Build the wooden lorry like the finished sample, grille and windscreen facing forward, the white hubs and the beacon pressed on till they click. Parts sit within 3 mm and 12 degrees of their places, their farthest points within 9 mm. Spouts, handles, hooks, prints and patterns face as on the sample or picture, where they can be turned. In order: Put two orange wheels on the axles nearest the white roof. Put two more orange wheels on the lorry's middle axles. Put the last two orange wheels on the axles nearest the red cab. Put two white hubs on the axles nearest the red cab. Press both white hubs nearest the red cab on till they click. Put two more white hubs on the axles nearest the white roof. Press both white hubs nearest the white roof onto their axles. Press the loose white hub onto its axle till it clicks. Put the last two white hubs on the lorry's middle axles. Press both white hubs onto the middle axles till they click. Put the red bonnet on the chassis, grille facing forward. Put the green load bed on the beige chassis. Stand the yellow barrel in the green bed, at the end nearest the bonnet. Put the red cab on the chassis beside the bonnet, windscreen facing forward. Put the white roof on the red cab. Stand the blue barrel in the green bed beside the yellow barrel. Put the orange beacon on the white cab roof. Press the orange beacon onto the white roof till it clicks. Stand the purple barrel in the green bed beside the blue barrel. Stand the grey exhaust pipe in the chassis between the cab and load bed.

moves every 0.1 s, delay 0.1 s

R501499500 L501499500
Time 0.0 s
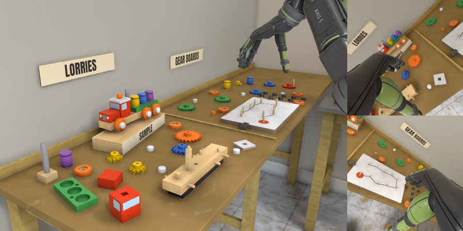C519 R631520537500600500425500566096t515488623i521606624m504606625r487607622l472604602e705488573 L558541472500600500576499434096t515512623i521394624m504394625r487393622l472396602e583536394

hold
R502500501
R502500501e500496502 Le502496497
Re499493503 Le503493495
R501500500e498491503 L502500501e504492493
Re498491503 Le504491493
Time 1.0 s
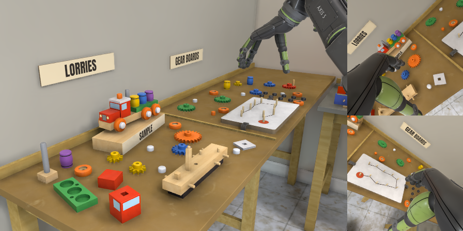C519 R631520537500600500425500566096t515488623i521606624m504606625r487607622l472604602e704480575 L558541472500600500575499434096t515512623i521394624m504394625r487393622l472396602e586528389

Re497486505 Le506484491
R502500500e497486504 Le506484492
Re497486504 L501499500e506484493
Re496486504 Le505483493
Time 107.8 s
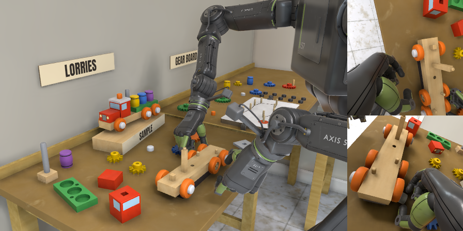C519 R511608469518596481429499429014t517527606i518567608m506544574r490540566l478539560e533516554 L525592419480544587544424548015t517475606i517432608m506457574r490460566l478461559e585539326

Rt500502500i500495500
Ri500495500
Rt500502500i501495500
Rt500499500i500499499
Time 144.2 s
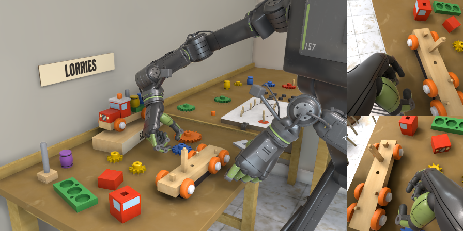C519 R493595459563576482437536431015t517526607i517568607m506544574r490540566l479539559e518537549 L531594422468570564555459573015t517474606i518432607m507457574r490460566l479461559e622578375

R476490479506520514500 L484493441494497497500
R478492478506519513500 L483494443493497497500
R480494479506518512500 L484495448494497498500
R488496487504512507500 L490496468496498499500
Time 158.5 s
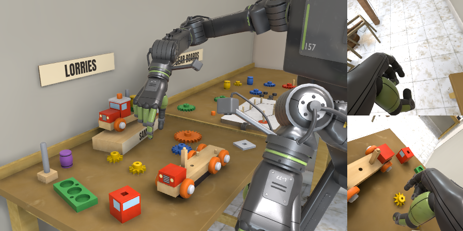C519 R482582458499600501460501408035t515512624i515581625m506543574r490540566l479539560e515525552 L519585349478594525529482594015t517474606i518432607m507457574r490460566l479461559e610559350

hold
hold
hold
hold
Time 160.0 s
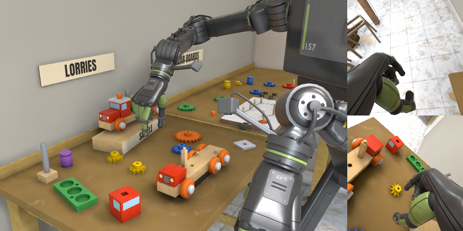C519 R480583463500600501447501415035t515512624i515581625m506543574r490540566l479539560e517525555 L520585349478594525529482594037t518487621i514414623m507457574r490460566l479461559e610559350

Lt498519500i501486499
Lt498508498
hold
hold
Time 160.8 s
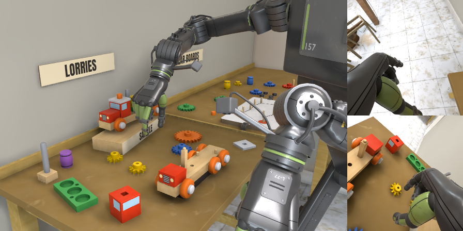C519 R480583465500600502446501416035t515512624i515581625m506543574r490540566l479539560e520525557 L517585351478594525531482593072t515512623i515394624m507457574r490460566l479461559e607559350

B500500456
B500499447
B500499439
B500499432
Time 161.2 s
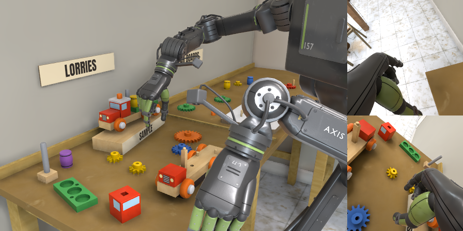C519 R482583484500600502434501425035t515512624i515581625m506543574r490540566l479539560e536525571 L502585366482594528544482588072t515512623i515394624m507457574r490460566l479461559e589559353

L501498500 B500499427
B500499424
B499500423
B499500423
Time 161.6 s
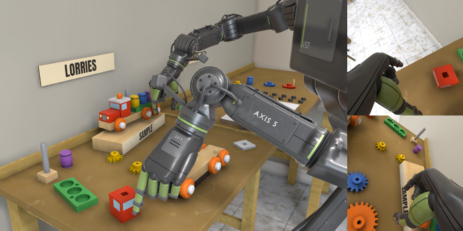C519 R490583513500600501419501441035t515512624i515581625m506543574r490540566l479539560e563525585 L483585393489594531563482576072t515512623i515394624m507457574r490460566l479461559e565559361

B500499425
B500499429
B500499434
B500500441
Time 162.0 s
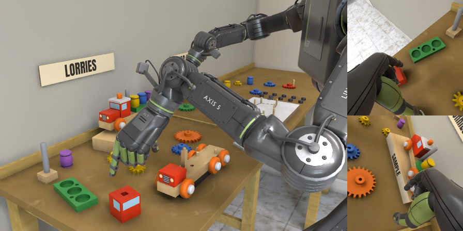C519 R505583539501600501408501461035t515512624i515581625m506543574r490540566l479539560e591525593 L471585423496594533578482560072t515512623i515394624m507457574r490460566l479461559e544559373

B500500450
L501499499500500500500 B500500460
B500499470
B500499481
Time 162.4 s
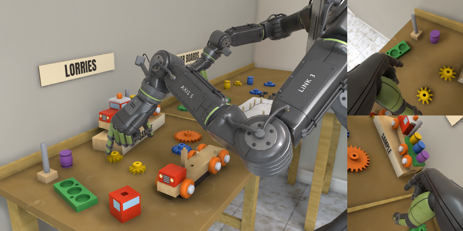C519 R517583553501600501403501475035t515512624i515581625m506543574r490540566l479539560e608525595 L467584444501594533586482548072t515512623i515394624m507457574r490460566l479461559e533559383

hold
hold
hold
hold
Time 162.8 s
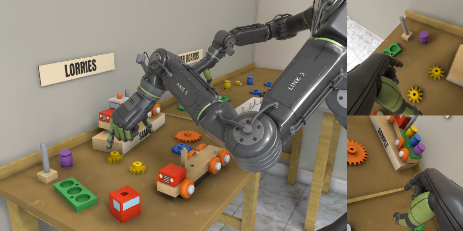C519 R519583555501600501403501477035t515512624i515581625m506543574r490540566l479539560e609525595 L467584448502594533587482546072t515512623i515394624m507457574r490460566l479461559e532559384

hold
hold
hold
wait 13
R509498520500509500500t500503500i500497500 L491499491497498500500t500482502i500511502
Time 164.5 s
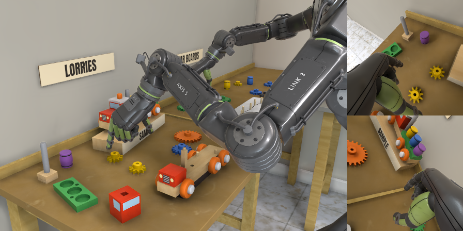C519 R519583555501600501403501477035t515512624i515581625m506543574r490540566l479539560e609525595 L467584447502594533587482546072t515512623i515394624m507457574r490460566l479461559e532559384

R518498542500519500500t501507500i501493500m500500498r500500499l500500498 L480499481494496500500
R523498552500524500500t500502500i500498500m500501500r500499500l501500500 L475499476492496501500t500485501i500514501
R524499553500525500500t501506499i501494499m500500499r500500499l500500499 L474500475492495501500t500496500i500510500
R524498554500525500500t500499500i500502500m500500501r500500501l500500501 L473501475492494500500t500494500i500505500
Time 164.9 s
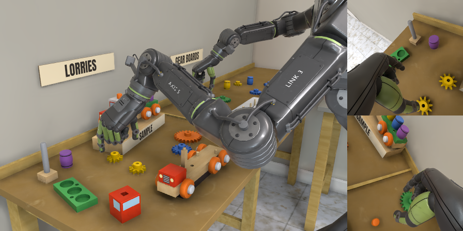C519 R526582573501600501400501505029t515517624i515577625m506544573r490540566l479539559e623519596 L458585439500597524584487552047t515495625i515409626m507457574r490460566l479461559e528555385

R524498555500525500500 L472502475492494500500t501477498i501519499m500500498r500499498l500500498
R523499555500525500500 L472504475491495500500t500494500i500505500m499500500r500499500l500501500
R523499555501525500500 L472505474491495500500t499506500i499497500m500500501l500500501
R524499554501525500500t500499500 L473508475492494500500r500500501
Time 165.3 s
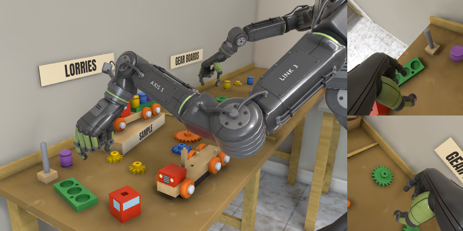C519 R536582598501600500409501542030t515516624i515578625m506544574r490540566l478539560e633514596 L445587428499599511580494560028t516482624i516421626m506457573r490460565l479461559e523551389

R524499554500525500500 L476513478492494500500
R524500555500525500500 L483518484493495500500
R523500555501525500500 L491520491495497500500
R523501554501525500500 L497513496498498500500
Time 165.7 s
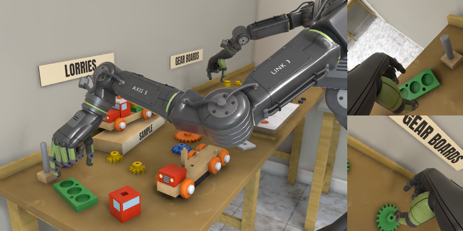C519 R546582622500600500431501573030t515516624i515578625m506544574r490540566l478539560e637512596 L436593419500600500575500567042t515493625i515414626m506457574r490460566l479461560e520550394

R524501554501525500500
R524501554501525500500
R523502554501525500500
R522504553500525499500e479509503
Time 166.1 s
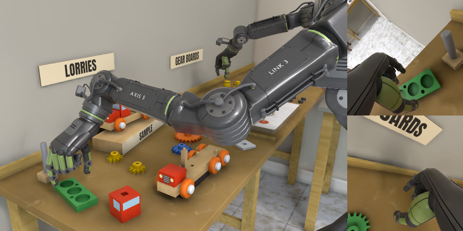C519 R557583647500600500464500593031t515516624i515578625m506544574r490540566l478539560e634514596 L436595418500600500574500568042t515493625i515414626m506457574r490460566l479461560e520550395

R522506552501524499500
R518513544501521500500
R514519532501517500500
R507513516501510500500
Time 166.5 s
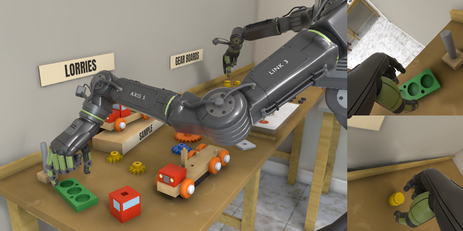C519 R565589668500600499497501600031t515516624i515578625m506544574r490540566l478539560e623520596 L435596418500600499574500568042t515493625i515414626m506457574r490460566l479461560e520550395

hold
hold
hold
hold
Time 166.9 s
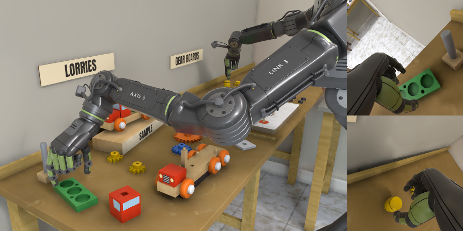C519 R566591671500600500503500600031t515516624i515578625m506544574r490540566l478539560e621521596 L436596418500600500574500568042t515493625i515414626m506457574r490460566l479461560e520550395

R500499499
L500500500
hold
L500499499
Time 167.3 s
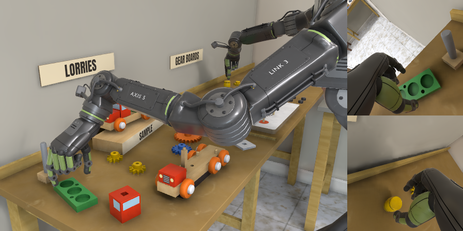C519 R566591671500600500503500600031t515516624i515578625m506544574r490540566l478539560e621521596 L435596419500600500574500568042t515493625i515414626m506457574r490460566l479461560e520550395

L500499499
hold
hold
R500512498 L501513498
R500524498 L501525498e502504504
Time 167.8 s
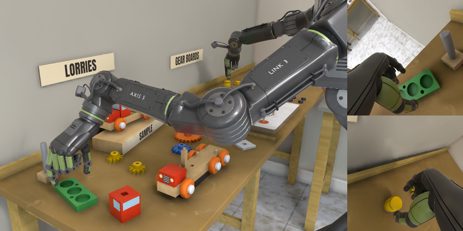C519 R566593671500600500503500600031t515516624i515578625m506544574r490540566l478539560e620522596 L435598418500600500574500567042t515493625i515414626m506457574r490460566l479461560e520551395

R499523498 L501524499
R500514498501500500500 L500515499
R501506498
L502501499
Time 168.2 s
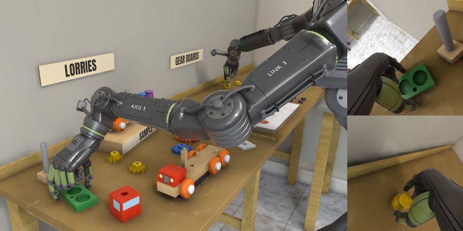C519 R566601670500600500503500600031t515516624i515578625m506544574r490540566l478539560e618525595 L435606418500600499574500567042t515493625i515414626m506457574r490460566l479461560e521552397

hold
hold
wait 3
R500497498
hold
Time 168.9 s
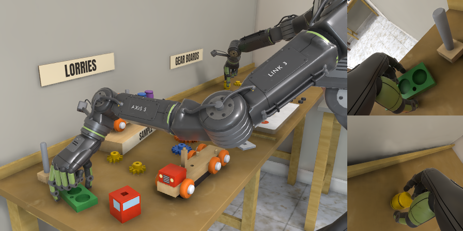C519 R566601670500600500503500600031t515516624i515578625m506544574r490540566l478539560e618525595 L435606418500600500574500568042t515493625i515414626m506457574r490460566l479461560e521552397

R500498499
hold
hold
Rt500505500i500495500 Lt500495500i500502500
hold
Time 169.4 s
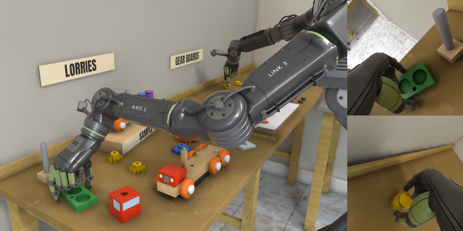C519 R566601670500600500503500600029t515516624i515577625m506544574r490540566l478539560e618525595 L435606418500600500574500568041t515492625i515414626m506457574r490460566l479461560e521552397

Rt500505500 Lt500495500
Rt500504500i500496500 Lt500496500i500502500
Rt500504500i500496500
Rt500504500i500496500 Lt500497500i500502500
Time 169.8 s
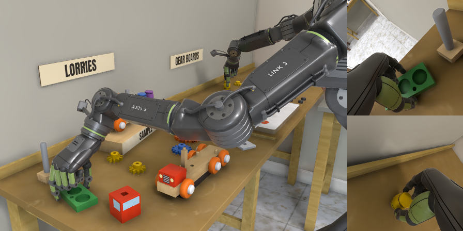C519 R566601670500600500503500600021t515522624i515571625m506544574r490540566l478539560e618525595 L435606418500600500574500568035t514486625i515417626m506457574r490460566l479461560e521552396

Rt500504500i500496500 Lt500497500i500503500
Rt500501500i499500500
Rt500504499i500496499m500500499r500500499l501500499 Lt500496500i500504500
Rt501509498i501491498m500500497r500500497l501500497 Lt500501500i500505500
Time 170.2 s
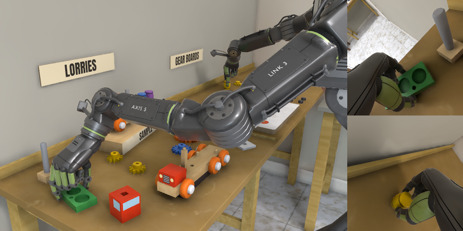C519 R566601670500600500503500600018t515524625i515571625m506544574r490540566l479539559e618525595 L435606418500600500574500568031t514484625i515419626m506457574r490460566l479461560e521552396

Rt501511497i502489497 Lt501497499i501503499m500500499
Rm500500497r500500497l501500497 Lt501492499i501507499m500500497r500500497l500500498
Rt500511498i501489498m500500497r500500497l501501497 Lt501487498i501509498l501500497
Rm500500497r500500497 Li501510499m500500497r500500497
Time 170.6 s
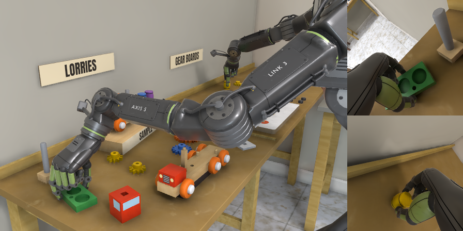C519 R566601670500600500503500600017t515525624i516569625m506544570r490540562l479539556e618525595 L435606418500600500574500568030t515483624i515421625m507457572r490460564l479461558e521552396

R501496498t501511498m500500497r500500497l500500498 L500495499t501488499i501512499m500500497r500500497l501499497
R501493498m500500497r500500497l500500498 L500487499m500500497r500500497
R501489499 L504477505500505500500m500500497r500500497l500500498
R501486499m500500497r500501498l500501498 L510470516500512500500t501488498m500500497r500500497l500500498
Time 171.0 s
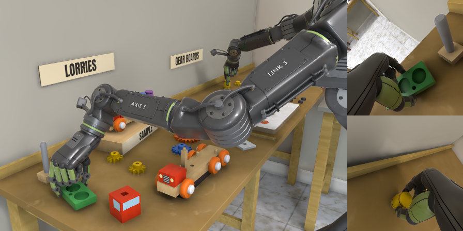C519 R566599670501600500503500600017t515525624i515569625m506544566r490540559l479540553e619524596 L436601420500600500576500565029t515483625i515421625m507456568r490460561l479460555e521551395

R501483499 L515468529500517500500
R500479499 L520471540500520500500m500500497r500499497l500499498
R500482499m500501498r499501499l500501499 L523475545500522500500e498498500
R500491499 L525478548500522499500e497498503
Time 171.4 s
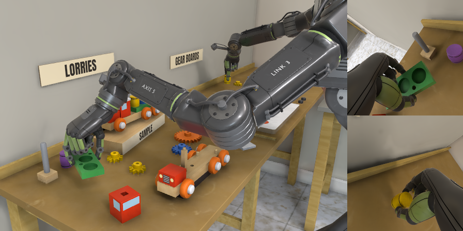C519 R566592670500600500503500600017t515525624i515569625m506544564r490541557l479541551e621521596 L444588436500600499591501541029t515483624i515421626m507456565r490459557l479459552e521551392

L524479548500522499500m500499498r500499499l500499498e496498508
Rr500501499 L525481549500522500500e495499512
R501498498 L525482549501522500500
L524483548501522499500r499499499
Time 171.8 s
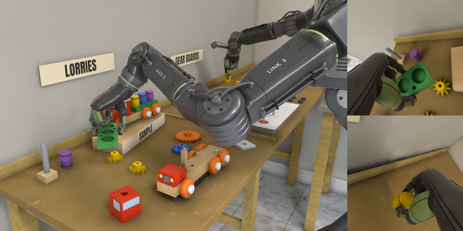C519 R566591670500600500503500600017t515525624i515569625m506545562r490542556l478541551e621521596 L455580458500600499600500508029t515483624i515421626m507455563r490458557l478458551e519550397

L518486535500516500500
L509494515500508500500
L502499502
hold
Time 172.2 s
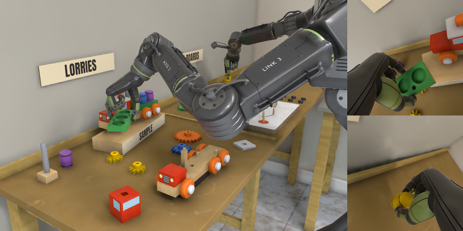C519 R566591670500600500503500600017t515525624i515569625m506545562r490542556l478541551e621521596 L459577468500600499600500493029t515483624i515421626m507455563r490457556l478458551e518550401

L500499498501499500500
hold
hold
hold
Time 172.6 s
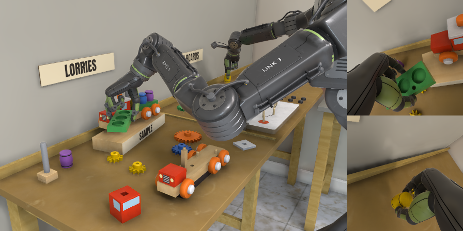C519 R566591670500600500503500600017t515525624i515569625m506545562r490542556l478541551e621521596 L459577468500600499600500493029t515483624i515421626m507455563r490457556l478458551e518550401

B499501501
B494506510
B485516527
B474526545
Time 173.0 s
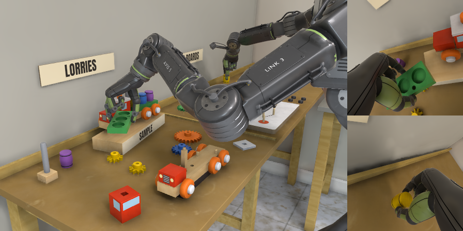C519 R560593666500600500499500600017t515525624i515569625m506545562r490542556l478541551e619521593 L460578460500600498600500497029t515483624i515421626m507455563r490457556l478458551e522550393

B467533556
B464535560
B467533556
B473526545
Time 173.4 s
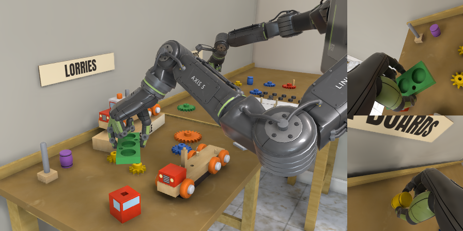C519 R536590633500600501482499598017t515525624i515569625m506545562r490542556l478541551e606521574 L474577412500600500599500515029t515483624i515421626m507455563r490457556l478458551e546550360

B484516528
hold
hold
hold
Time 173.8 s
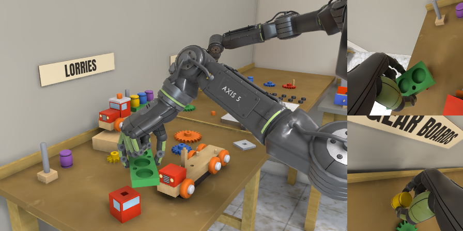C519 R530591625500600500477500597017t515525624i515569625m506545562r490542556l478541551e602521568 L479577402500600500598500519029t515483624i515421626m507455563r490457556l478458551e553550353

hold
hold
hold
hold
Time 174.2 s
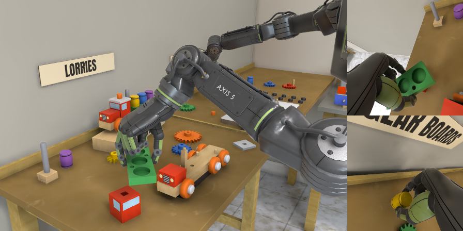C519 R530591626500600500477500597017t515525624i515569625m506545562r490542556l478541551e603521569 L478577403500600499598500519029t515483624i515421626m507455563r490457556l478458551e553550353

hold
hold
hold
L509482508500506500500
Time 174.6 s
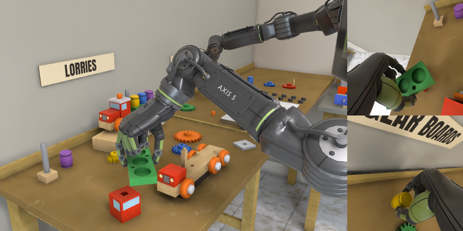C519 R530592626500600500477500597017t515525624i515569625m506545562r490542556l478541551e602521568 L478577403500600499598500519029t515483624i515421626m507455563r490457556l478458551e553550353

L519467519500513500500
L528468530499516500500
L533479539499516500500
L535487543499516500500
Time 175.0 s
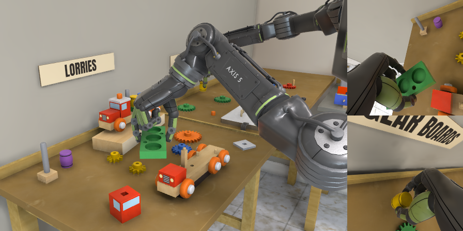C519 R530591626500600500477500597017t515525624i515569625m506545562r490542556l478541551e603521568 L489566415499600498600501498029t515483624i515421626m507455563r490457556l478458551e550548355

L537493544500517499500
L537499543500517499500e496504518
L537505542499517500500e497505519
L536511542500516500500e500509521
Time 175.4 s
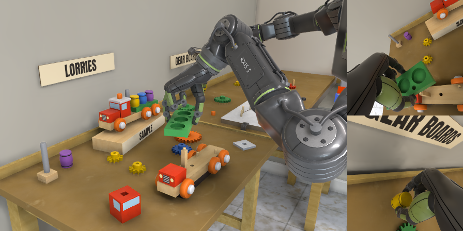C519 R530591626500600500477500597017t515525624i515569625m506545562r490542556l478541551e602521568 L504565435499600497596500473029t515483624i515421626m507455563r490457556l478458551e548550363

L535518541500516500500e503512521
L531528536500517500500
L526536529500516500500
L516542517500513500500
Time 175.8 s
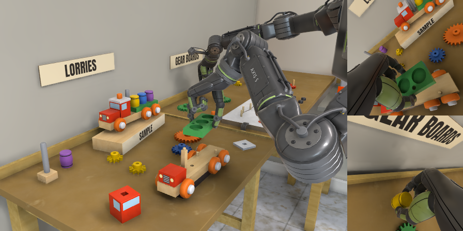C519 R530591626500600500477500597017t515525624i515569625m506545562r490542556l478541551e602521568 L518577451499600496587499450029t515483624i515421626m507455563r490457556l478458551e551556370

L507541507500509500500
L502525500
L501507498
hold
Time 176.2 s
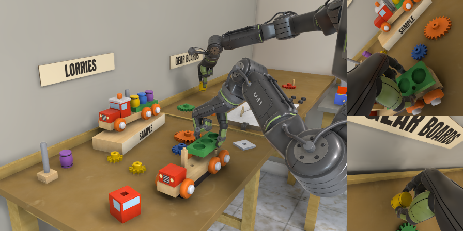C519 R530591625500600500477500597017t515525624i515569625m506545562r490542556l478541551e602521568 L519589454498600496582499443029t515483624i515421626m507455563r490457556l478458551e555560368

L501499499
hold
L502503498500501501500
L502506498
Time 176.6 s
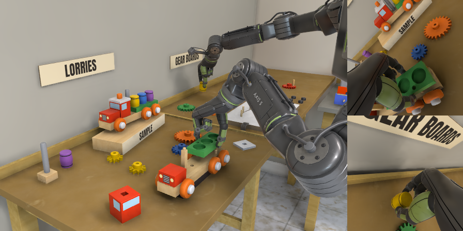C519 R530591626500600500477500597017t515525624i515569625m506545562r490542556l478541551e602521568 L520590453498600496582500443029t515483624i515421626m507455563r490457556l478458551e556561368

L502505499
L501503499
L501502499
L501501499500500501500
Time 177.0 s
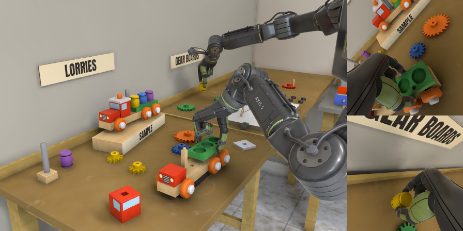C519 R530591626500600500477500597017t515525624i515569625m506545562r490542556l478541551e602521568 L520592453498600496582500442029t515483624i515421626m507455563r490457556l478458551e557561368

L500501499t500488498r500499500
L501502499
hold
hold
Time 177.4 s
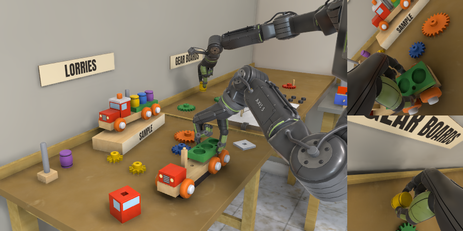C519 R530591626500600500477500597017t515525624i515569625m506545562r490542556l478541551e602521568 L520593453497600496582500442029t515483624i515421626m507455563r490457556l478458551e557562367

hold
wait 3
L501499498
hold
hold
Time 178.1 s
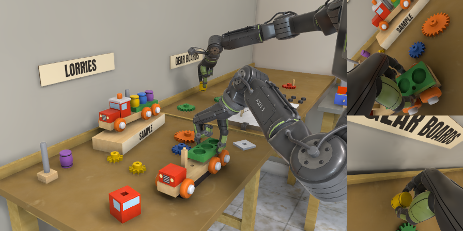C519 R530591626500600500477500597017t515525624i515569625m506545562r490542556l478541551e602521568 L520593453497600496582500442029t515482624i515420626m507455563r490457556l478458551e557562367

hold
L501501499
L501503499
L501504499
